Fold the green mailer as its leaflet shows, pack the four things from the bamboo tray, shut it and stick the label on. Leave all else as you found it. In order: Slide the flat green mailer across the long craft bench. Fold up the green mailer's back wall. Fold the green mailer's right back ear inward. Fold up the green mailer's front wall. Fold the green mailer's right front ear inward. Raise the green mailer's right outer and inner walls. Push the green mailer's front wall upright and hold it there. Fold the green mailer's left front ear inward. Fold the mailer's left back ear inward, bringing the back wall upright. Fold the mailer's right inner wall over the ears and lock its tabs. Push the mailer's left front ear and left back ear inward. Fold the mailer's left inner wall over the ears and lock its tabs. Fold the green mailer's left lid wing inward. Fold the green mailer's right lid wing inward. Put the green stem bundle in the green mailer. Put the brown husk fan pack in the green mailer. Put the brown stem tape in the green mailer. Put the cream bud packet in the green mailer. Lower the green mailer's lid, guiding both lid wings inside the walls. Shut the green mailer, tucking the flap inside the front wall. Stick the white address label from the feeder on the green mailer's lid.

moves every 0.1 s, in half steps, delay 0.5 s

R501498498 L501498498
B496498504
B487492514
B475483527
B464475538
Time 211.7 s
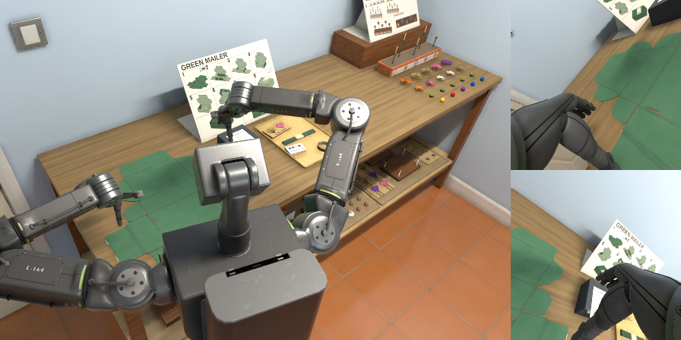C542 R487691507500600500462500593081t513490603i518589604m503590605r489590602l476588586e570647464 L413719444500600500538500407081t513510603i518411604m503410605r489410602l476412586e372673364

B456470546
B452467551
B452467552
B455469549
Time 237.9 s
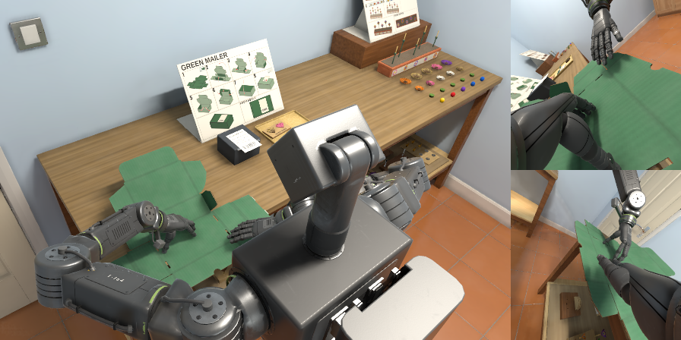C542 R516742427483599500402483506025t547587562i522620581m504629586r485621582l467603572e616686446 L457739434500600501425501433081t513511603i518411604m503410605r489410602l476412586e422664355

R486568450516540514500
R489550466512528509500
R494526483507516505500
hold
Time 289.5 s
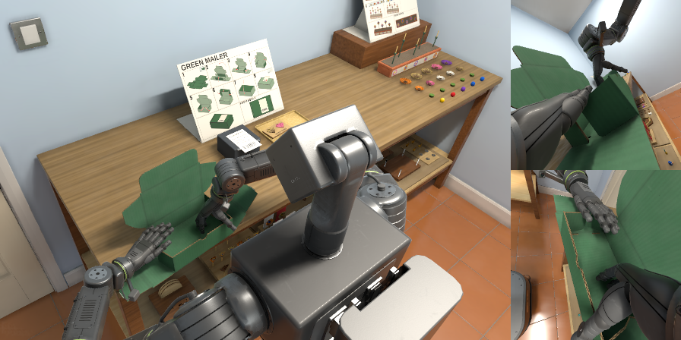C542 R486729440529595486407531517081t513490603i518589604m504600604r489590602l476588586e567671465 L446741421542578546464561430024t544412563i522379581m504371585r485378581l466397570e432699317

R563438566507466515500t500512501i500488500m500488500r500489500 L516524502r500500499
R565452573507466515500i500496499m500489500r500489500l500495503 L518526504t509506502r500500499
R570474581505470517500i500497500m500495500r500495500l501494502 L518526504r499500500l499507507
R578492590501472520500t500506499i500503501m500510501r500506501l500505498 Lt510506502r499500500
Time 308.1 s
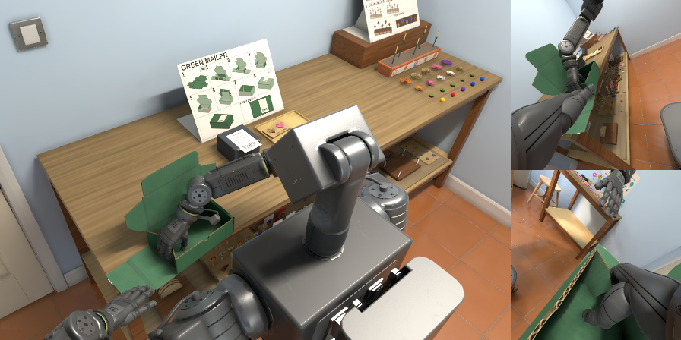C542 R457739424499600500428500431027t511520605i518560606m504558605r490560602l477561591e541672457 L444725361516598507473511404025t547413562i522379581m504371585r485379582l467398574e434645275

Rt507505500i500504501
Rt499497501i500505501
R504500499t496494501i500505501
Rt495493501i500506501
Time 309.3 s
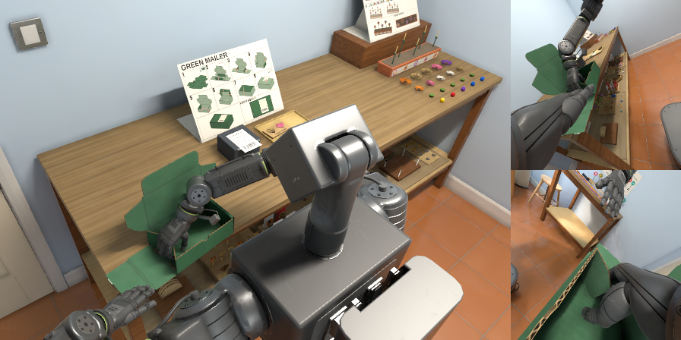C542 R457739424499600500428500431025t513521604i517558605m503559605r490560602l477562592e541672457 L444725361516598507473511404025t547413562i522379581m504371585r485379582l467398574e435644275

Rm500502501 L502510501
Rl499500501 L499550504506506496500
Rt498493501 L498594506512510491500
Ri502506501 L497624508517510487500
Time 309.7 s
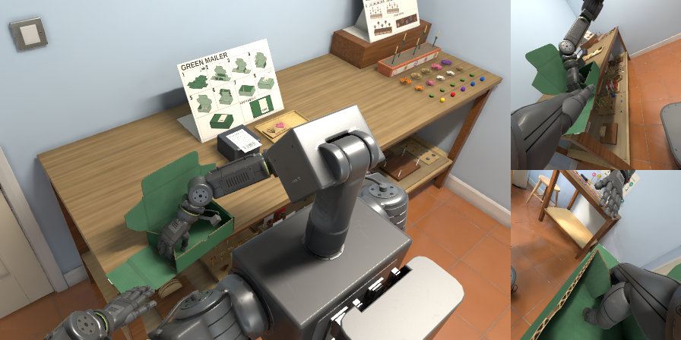C542 R457739424499600500428499431025t512521604i517558605m503559605r490560602l477561591e542672457 L444725361516598507473511404025t547413562i522379581m504371585r485379582l467398574e434645275

Ri502507501 L498628506519508488500
Rt499492502 L501600504518504492500
Rm501503501 L502566505514500497500
L504542506511498498500e502538507
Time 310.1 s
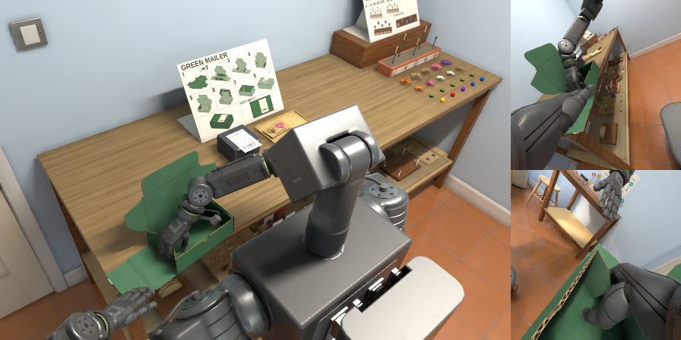C542 R457739424499600500428499431025t512521604i517558605m503559605r490560602l477562591e542672457 L444727361517598507472512405025t547413562i522379581m504371585r485379582l467398574e434646276

Rt499491501 L502532505509498499500e513544494
R506518500m500502500 L501530503507496498500e517542487
Rt499490501i500503500 L500530500507496498500e519544490
L494528511510496497500e517546495
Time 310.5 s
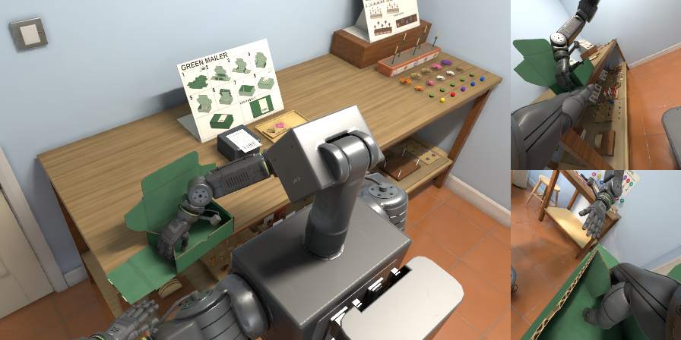C542 R457739424499600500428499431026t512521604i518560605m503559605r490560602l477562592e542672457 L444749363526595517468525409025t547413562i522379581m504371585r485379582l467398574e428661285

Rt500490501i500502500 L484526522510496497500e514548503
Ri499501500m499500500 L470518536507498498500e511552510
L458512544505498498500e511554517
Rt501490501 L461498541504498499500e508540514
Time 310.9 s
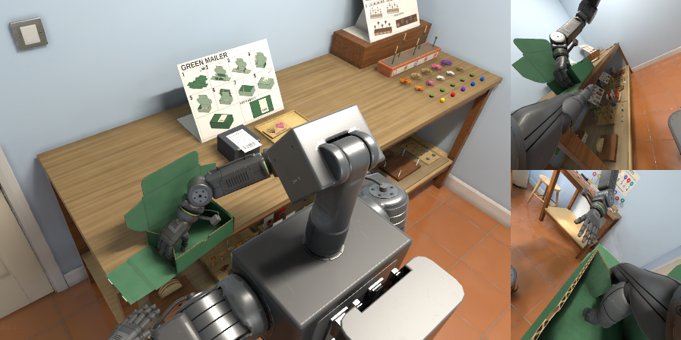C542 R457739424499600500428500431027t512521604i519561606m504560605r490560602l477562592e541672457 L444754364527594522470530410025t547413562i522379581m504371585r485379582l467398574e429667284

Ri500500501 L472482530e504518506
Rm500500501 L482456521503500503500e500490494
Rt502490502 L485432518502502507500e493468489
Ri500500501 L485410524502506511500m499501501
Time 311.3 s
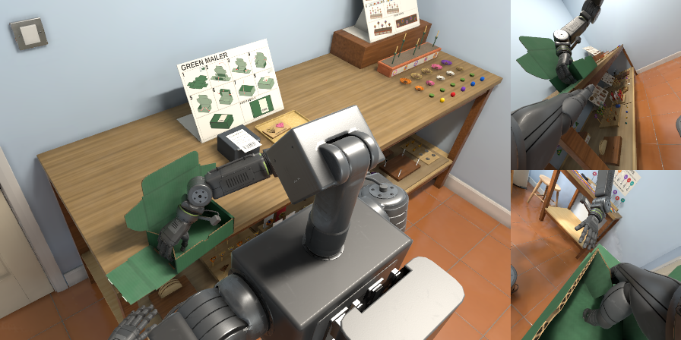C542 R457739424499600500428500431029t511520604i518562605m503561605r490560602l477562592e541672457 L441759368528592528472536411025t547413562i522379581m504371585r485379582l467398574e432677285

Rt503490501m501500500 L487398536502510518500
Rt503490501 L498396546502508518500m500501502
Rm500499500 L514400554502502518500i500499499m500499500
Ri499500500 L532412565501498515500m500499499
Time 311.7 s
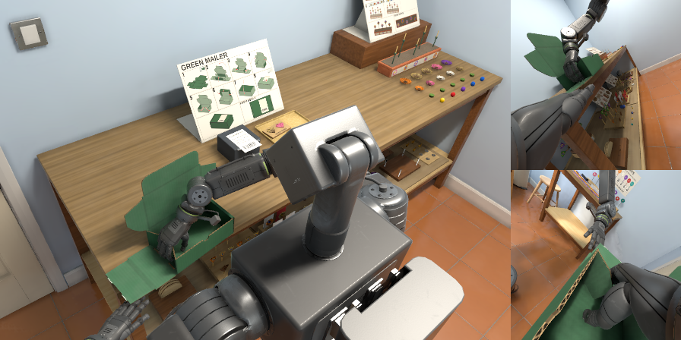C542 R457739424499600500428499431029t511519604i518561605m503560605r490560602l477562592e541672457 L436756372528591530473537411025t547413562i522379581m504371585r485379582l467398574e433679286

Rt503491501 L543422573499496515500i500499498
Rt504491501i499500499 L549438586501502509500
L550454595506510502500m500498498
Rm500500499 L538472576506512500500i500499500
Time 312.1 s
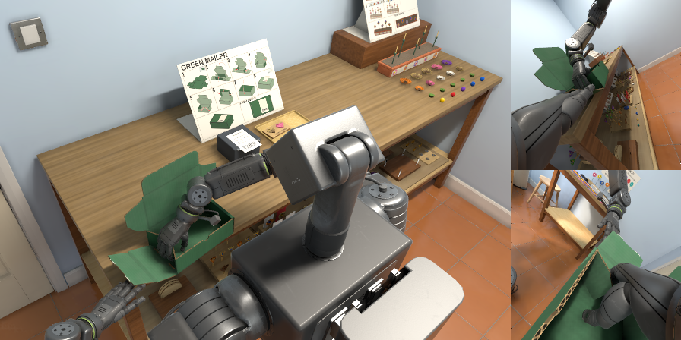C542 R457739424499600500428499431029t511519605i518560606m504560606r490560602l477562592e541672457 L433738379520593529465535413024t547413562i522381583m503372587r485379582l467398574e429668285

Rt505490501i500499500 Li500500501m501498498
L492488497m501498497
Ri501498500m500503500l500500499 L464482464
Rm500503501 L445478441m501498498
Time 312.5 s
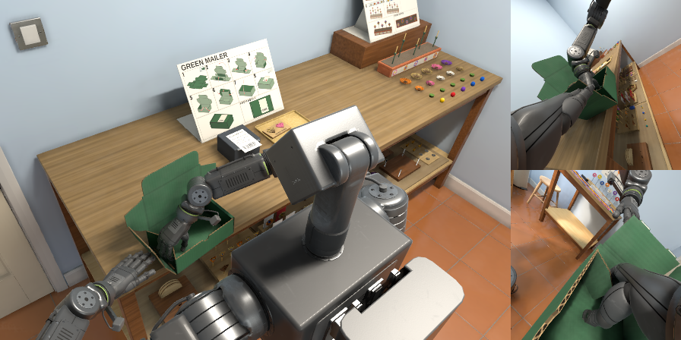C542 R457739423499600500428499431028t511519605i517560606m503559606r490560602l477562592e541672457 L439727389513595529463532413024t547413562i523380581m503373587r485379582l467398573e427668288

Rm500503501 L437474432m501499499
L436474430m501499499
Rm499500500 L437474432m501500500
L454480451m500501501
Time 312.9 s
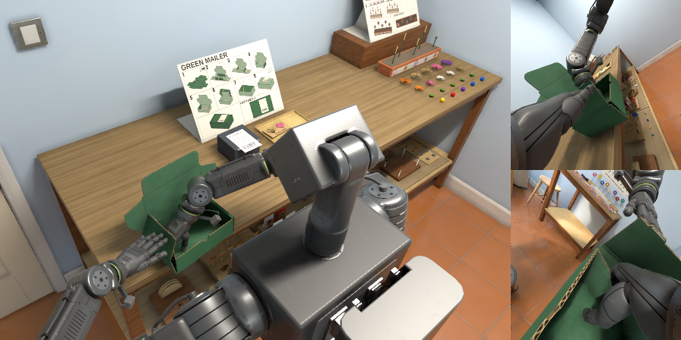C542 R457739424499600500428499431026t512520604i517561605m504557604r490560602l477562592e542672457 L443723398515594531459534416025t547413562i523379581m503372586r485379582l467398573e426675294

Rl500500501 L474488473
Rm501500500 Lm499501501
hold
L502500501500500500500
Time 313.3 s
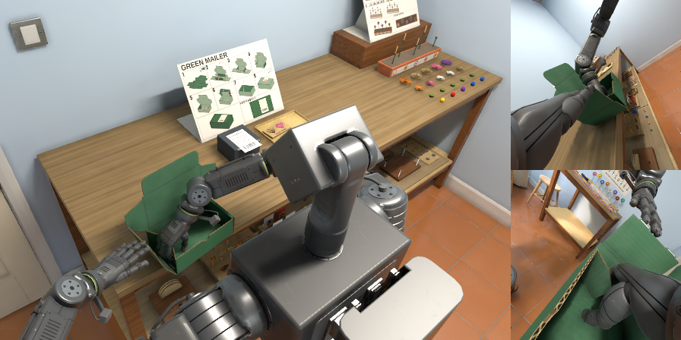C542 R457739424499600500428500431028t513519604i518559605m503560605r490560602l477562591e541672457 L432719386515594531459534416025t547413562i522380582m504370584r485379582l467398573e427660285

hold
Rt504490502
L502498501
hold
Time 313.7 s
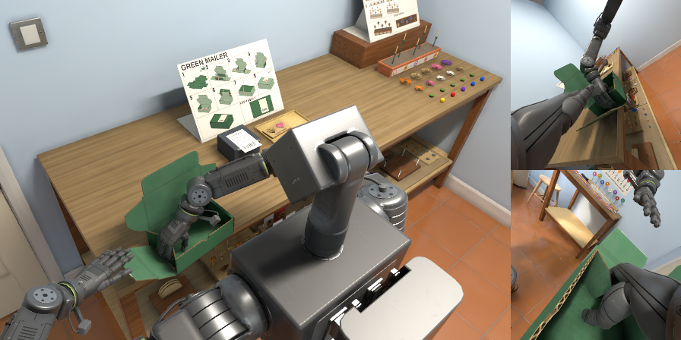C542 R457739424499600500428500431028t513519604i518559605m503560605r490560602l477562592e541672457 L427716381515594531459535416025t547413562i522380582m504371585r485379582l467398573e428655284

Lt501501500
Lt513512507i499506506m500504504r501501501
Lt519535522i497515514m500513511r502507507l501500500
Lt506559535i496522517m500525516r503513511l503505506
Lt472575535i497521514m500528513r503524516l507511510
Lt454565522m500524509r502518511l508512510
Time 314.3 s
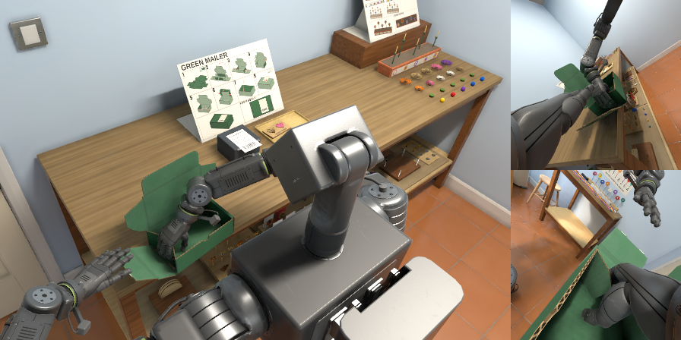C542 R457739424500600501428500431027t512520605i518560605m504560605r490560602l477562592e541672457 L427716381515594531459535416025t547413562i522380582m504371585r485379582l467397573e428655284

Lt460538507i499510505m500515504r501513506
Lt479520498r501509504l503503502
Rt504489500 Lt493509498l501501501
Ri500498500 Lt494505498
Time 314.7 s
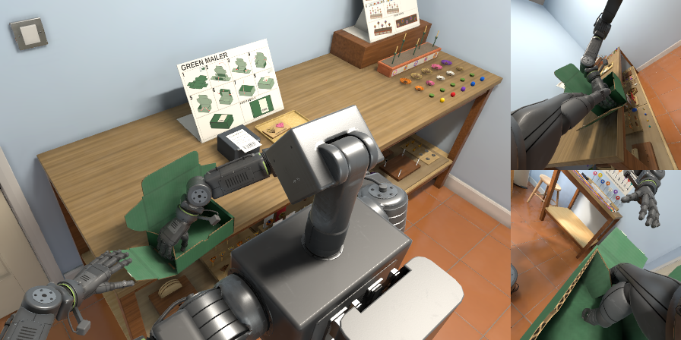C542 R457739424500600501428500431027t513520605i518560605m504560605r490560602l477562592e541672457 L427716381515594531459535416042t564443583i520393595m504385597r487385589l468399575e428655284

R506510500 L499502502503500499500t495494500i500508501m500505500r500506500l500502501
R502486494 L493506508513500494500t496487501i500513501m500510500r500511500l501507504
R495462490i500499501 L487512512521500490500i500514501m500512500r500512500l501508504
R485438482t501499501 L490522516521502490500i500505500m500512500r500512500
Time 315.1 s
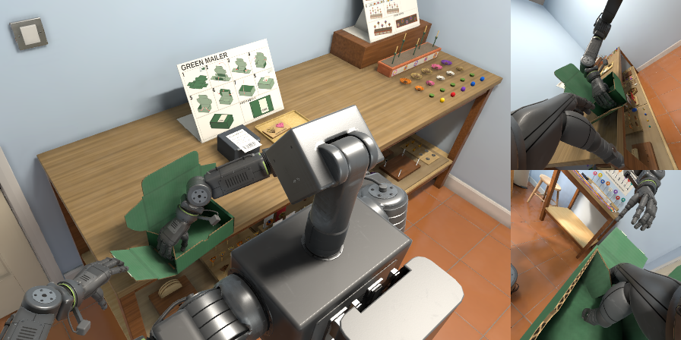C542 R457739424500600501428500431027t513520605i518560605m504560605r490560602l477562592e541672457 L427716381515594531459535416081t518507604i518410604m504410605r489407601l476412586e428655284

R482420479500504500500t497507500i500501500e484454503 L499536515515506493500t500495500i500505500m500505500r500505500l500507503
R487406483500506500500t497509499e487440506 L508554518508510496500i500503500m500505500r500504500l500504502
R504410499500508500500t497500499i500508499m500507500r500507500l500507500e503438514 L513558517503512499500i499500500m499500500r500502500l500504501
R536438530501508498500t499491500i500513500m500512500r500513500l500512500 L512540515t500496500i500506500m500505500e498546523
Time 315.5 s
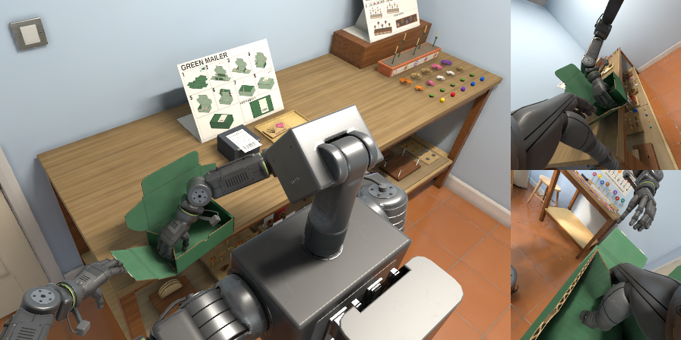C542 R457739424500600500428500431035t516511605i518558605m504560605r490560602l477562592e541671458 L426717382517592535459539417070t512502604i518421605m504417605r489417602l477417588e428658284

R564470558501508496500m500511500l500509500 L508518507t500499500i500501500m500501500
R580490572504508495500 Lt501490500i500505500m500503500
R584498573505508493500l500502499 Lt500501500i500498500m500499500l499496499
R575500568505506493500
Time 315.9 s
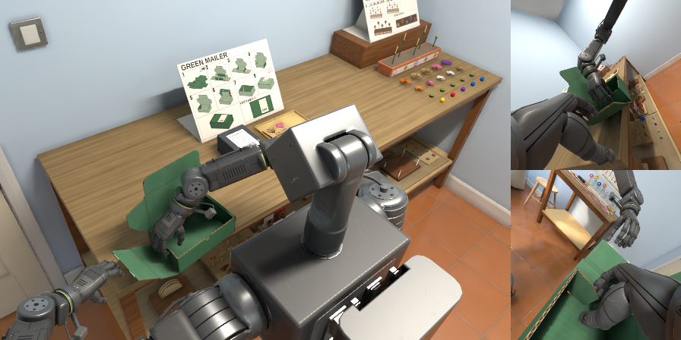C542 R454727421500600500427500432031t514516605i518559606m504560605r490560602l477562592e539665458 L425722384522588542459547422056t512495605i518427605m504425605r489425602l477424591e428665286

R564504558503504492500
R548512543502504494500l500501500 Ll500499500
R534526529
R520544516e506514500
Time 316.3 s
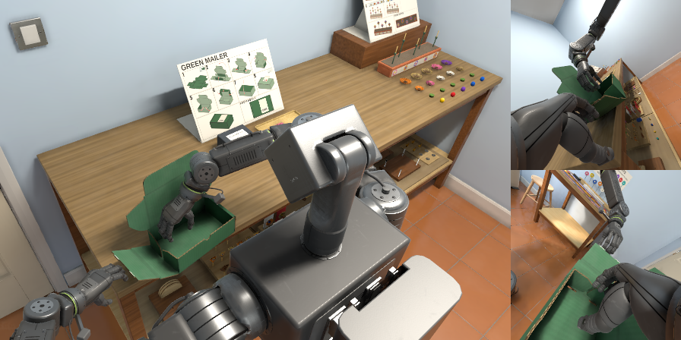C542 R462719428501600501423502436051t513508605i518571606m504572605r490572602l477572592e548658463 L426728386524588541456547424050t513492605i517430605m504428605r489427602l478429593e428671288

R511564506
R506586502
R503592499
R503578499
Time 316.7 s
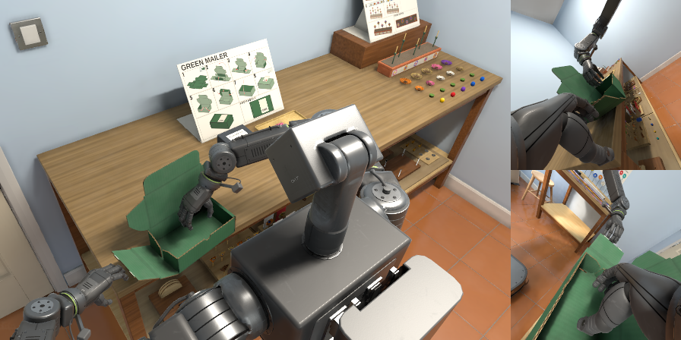C542 R474720439505600503421506438053t513507605i518572606m504572605r490572602l477575591e560658466 L426728386523588541456547423053t512493605i518428605m503428605r489427602l477425592e428671288

R503554499
hold
L503500499
Ri500502500
